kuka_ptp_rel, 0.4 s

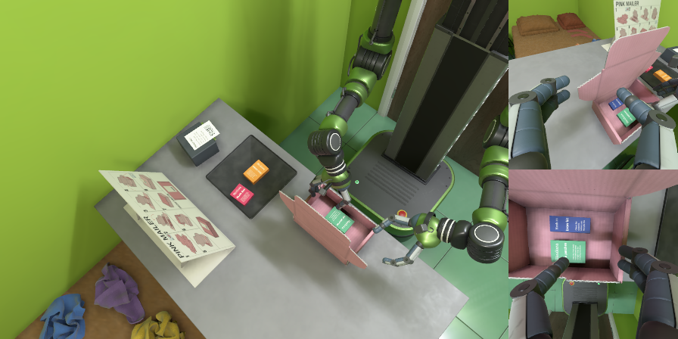R joints -13 6 94 36 -81 90, 547 -57 111, 29 -1 -96, 12 -99 4, 72, tips 0 -45 145, 12 44 147, -12 44 146. L joints 16 5 99 71 -99 31, 601 168 252, 72 -51 -47, -57 -82 0, 68, tips 0 44 145, 12 -42 147, -12 -42 147. Torso joints 758. Base. Camera 948 182 1304, -24 -37 -90, -68 72 -12

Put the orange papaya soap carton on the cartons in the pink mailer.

R: PTP_REL {A1 12.87, A2 -0.22, A3 1.53, A4 2.69, A5 -8.70, A6 -9.31}
R: GRIP(68.4)
R: SET_thumb({thumb_x 0.0, thumb_y 0.2, thumb_z 0.0})
R: SET_index({index_x 0.0, index_y -2.0, index_z 0.0})
